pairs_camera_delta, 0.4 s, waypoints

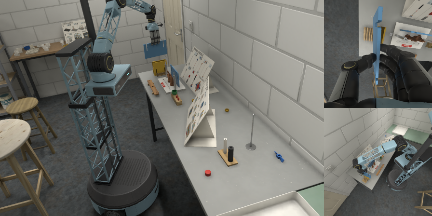R -68 -601 2377, 14 90 41, 34 35 -87, 2, tips 0 -15 176, 30 10 178, 0 11 178, -30 11 178. Base. Camera 1034, -11 -85 -52

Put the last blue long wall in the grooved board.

position x=-16 y=+49 z=-88 rotation rx=-0.9 ry=-23.5 rz=-11.1 grip=-2 thumb thumb_x=+0 thumb_y=+19 thumb_z=-9 index index_x=+0 index_y=-10 index_z=-4 middle middle_x=+0 middle_y=-10 middle_z=-4 ring ring_x=+0 ring_y=-10 ring_z=-4
